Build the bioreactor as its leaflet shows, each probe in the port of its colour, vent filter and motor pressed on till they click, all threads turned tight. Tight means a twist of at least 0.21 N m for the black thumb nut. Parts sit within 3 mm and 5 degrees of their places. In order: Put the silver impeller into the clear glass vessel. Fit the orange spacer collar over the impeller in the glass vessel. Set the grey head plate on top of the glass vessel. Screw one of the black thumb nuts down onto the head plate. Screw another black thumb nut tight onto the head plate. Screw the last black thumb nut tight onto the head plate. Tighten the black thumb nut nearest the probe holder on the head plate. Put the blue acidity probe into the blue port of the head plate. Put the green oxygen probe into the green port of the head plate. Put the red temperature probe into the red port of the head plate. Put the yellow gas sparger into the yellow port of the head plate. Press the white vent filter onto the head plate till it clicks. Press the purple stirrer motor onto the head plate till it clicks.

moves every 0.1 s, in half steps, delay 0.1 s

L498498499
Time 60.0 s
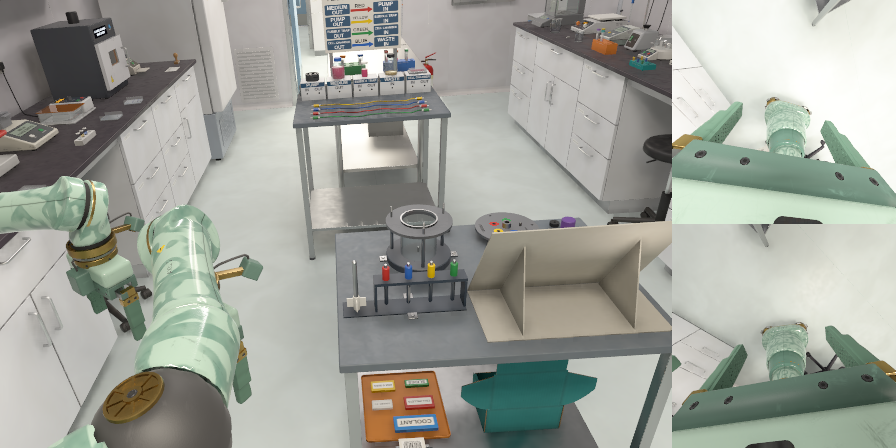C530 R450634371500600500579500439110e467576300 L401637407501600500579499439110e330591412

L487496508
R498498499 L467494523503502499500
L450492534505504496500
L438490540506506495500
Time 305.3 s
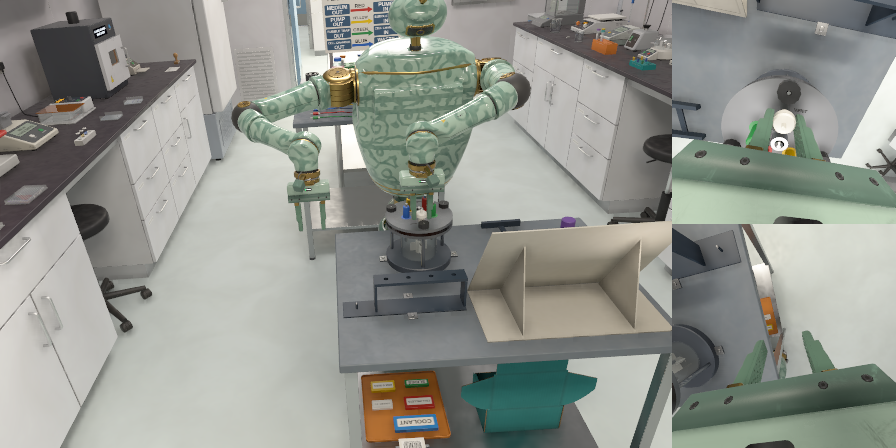C530 R471677544501598480400500496050e426616611 L546671544500600500400500504028e608599575

L502512502
L500518502
L500522502
L500526502
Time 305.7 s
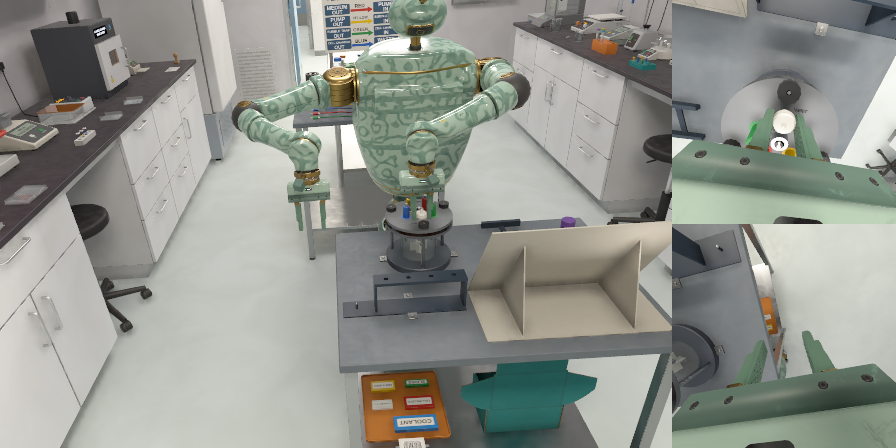C530 R472676544501598480400500496050e426616611 L546672544500600499400500504028e608599575

L502530502
L500500498500500500500
L500500500
L500500500500500500500
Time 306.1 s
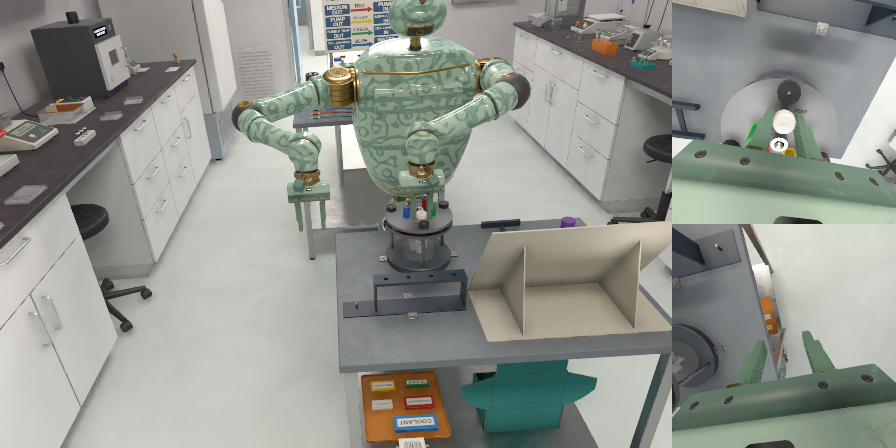C530 R471677544501598480400500496050e426616611 L546672544500600500400500504028e608599575

R500498502
hold
hold
L500498502
L500496502
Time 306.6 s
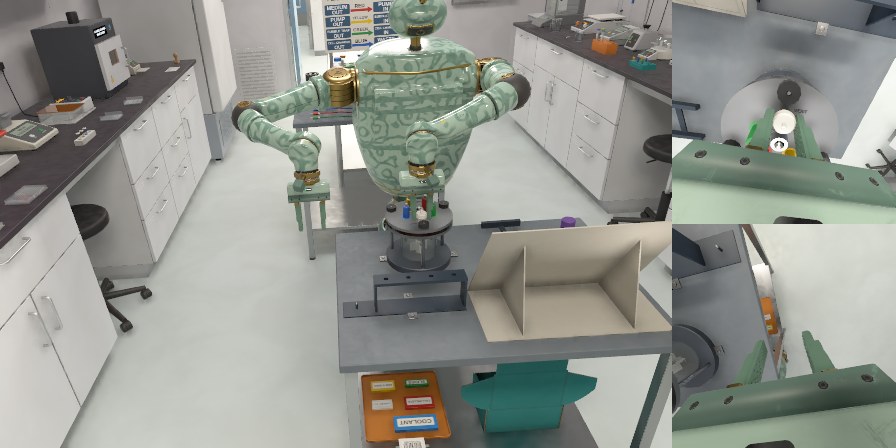C530 R471677544501598480400500496050e426616611 L546672544500600499400500504028e608599575

L500494502502500500500
hold
hold
L500498502
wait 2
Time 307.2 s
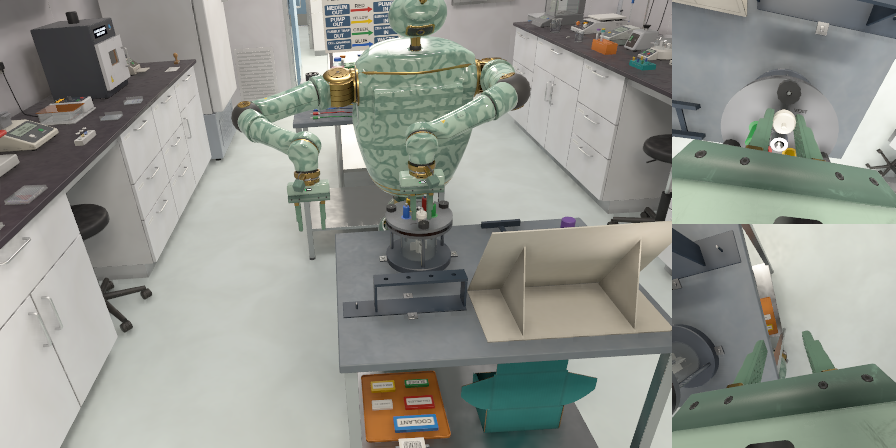C530 R471677544501598480400500496050e426616611 L546672544501600500400501504028e608599575

hold
L500498502500500502516
hold
hold
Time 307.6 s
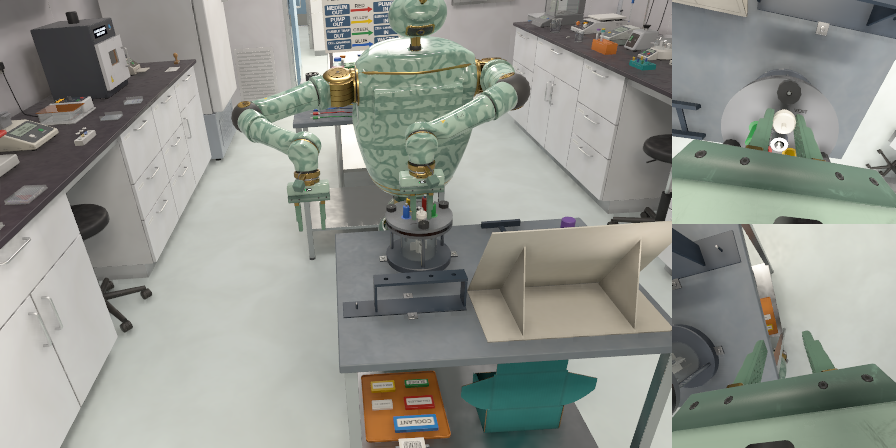C530 R471677544501598480400500496050e426616611 L546672544501600500400501504042e608599575

L502500500500500500500
L502498500
L500476502
L502448502500500502514
L518430505500498502500
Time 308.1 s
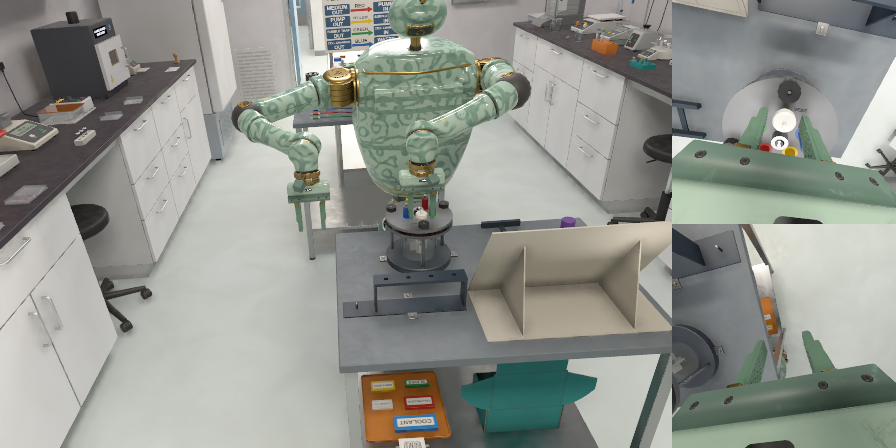C530 R471677544501598480400500496050e426616611 L546670544501600500400501504044e608598576

L538426508500494500500
L566456513502492500500
L591496516502492500500
L605520518502490500500
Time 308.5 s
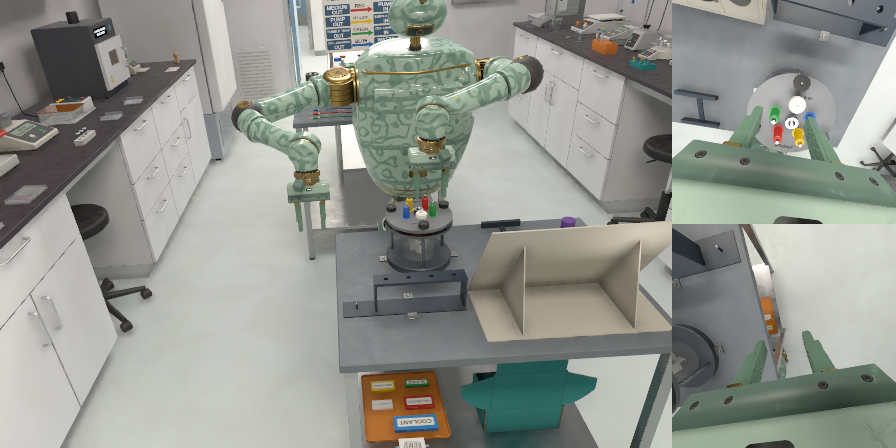C530 R471677544501598480400500496050e426616611 L554656546500600500400500501058e618589577

L607526518500488498500
L607528520500488498500
L605528520502488500500
L607528520502486500500
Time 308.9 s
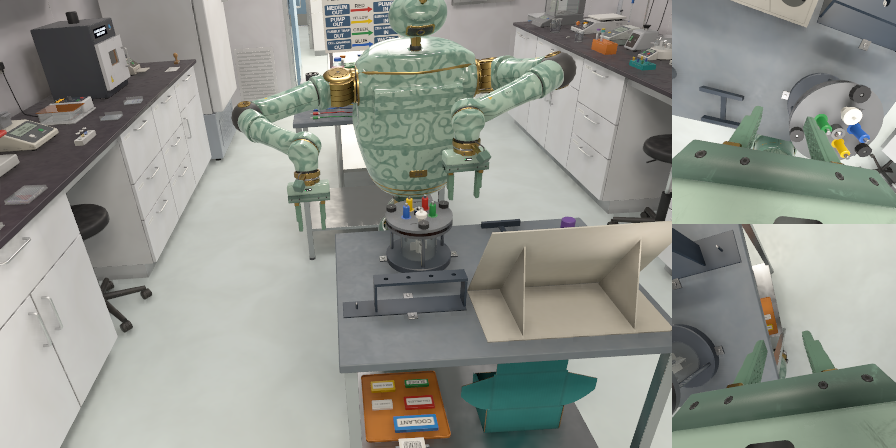C530 R471677544501598480400500496050e426616611 L577661550500600499400500492058e640589581

L607528520502486498500
L605526520502488498500
L605526518500488498500
L605526518500486498500
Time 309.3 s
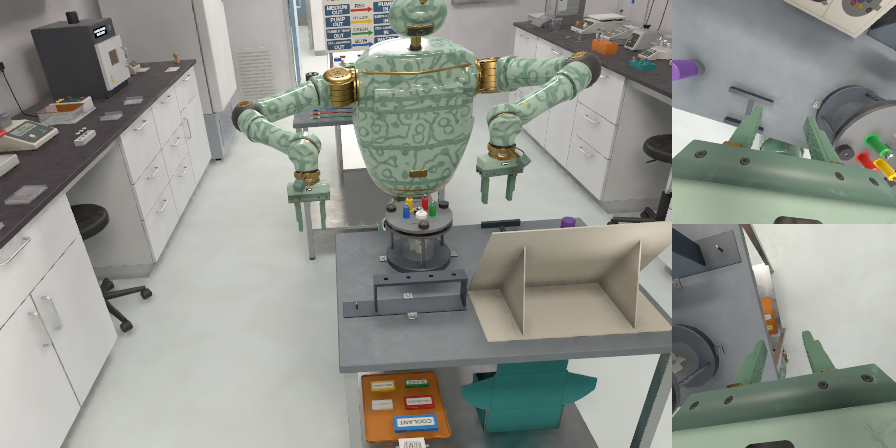C530 R471677544501598480400500496050e426616611 L600667554499600500402499482058e659593590

L605526520500486500500
L605526520502488500500
L605526520502488498500
L605526520500488498500
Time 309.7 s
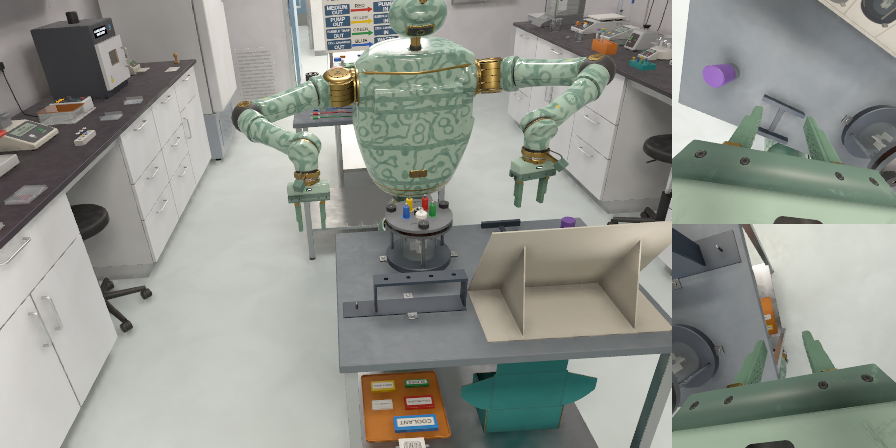C530 R471677544501598480400500496050e426616611 L623673558499600500404499473058e675598604

L603526520500490498500
L597530518500492498500
L587534516500492500500
L556538512500494500500
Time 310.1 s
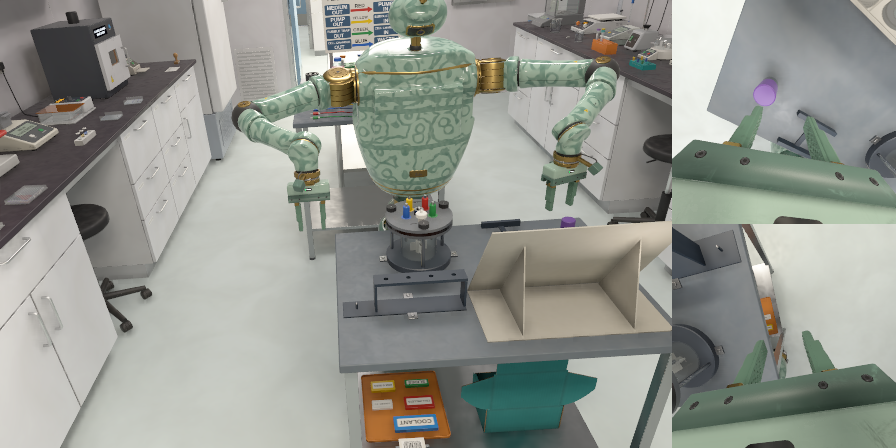C530 R471677544501598480400500496050e426616611 L646680562499600500406500465058e685603618

L522540507
L504526500
hold
L498500502
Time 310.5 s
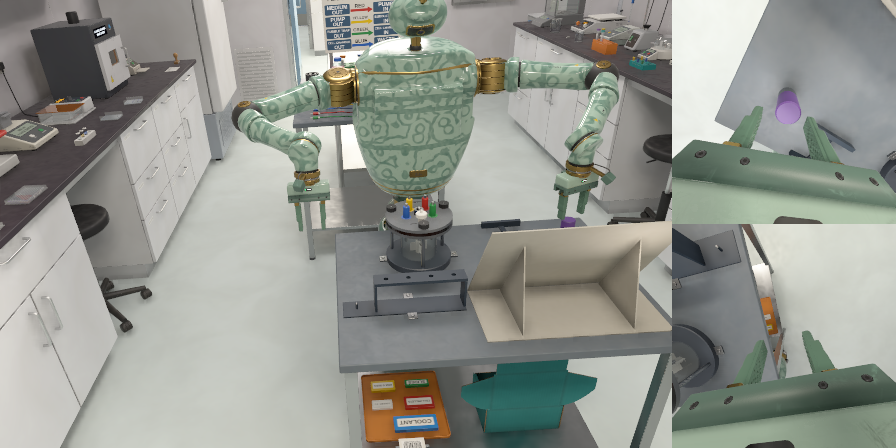C530 R471677544501598480400500496050e426616611 L653687563499600500407499463058e687607622

hold
hold
hold
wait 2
L498502498
